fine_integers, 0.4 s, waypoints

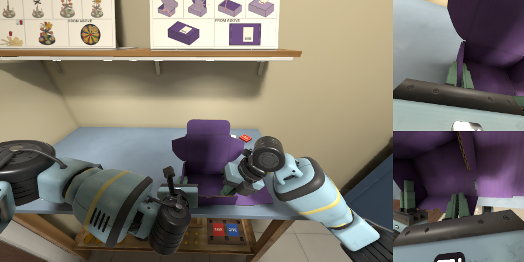R 481 -96 40, 1 41 -91, -3 -91 -41, 5. L 531 49 47, 87 -3 -50, -3 -100 1, 9. Base. Camera 232 0 465, 83 0 -56, 0 -100 0
48123,-9637,4033,-27201,381,-111,485,53077,4864,4692,27020,-278,15636,869,0,0,0

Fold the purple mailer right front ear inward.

50088,-11722,3905,-27184,365,-55,745,53017,4885,4108,27068,-274,15521,404,-6,6,1
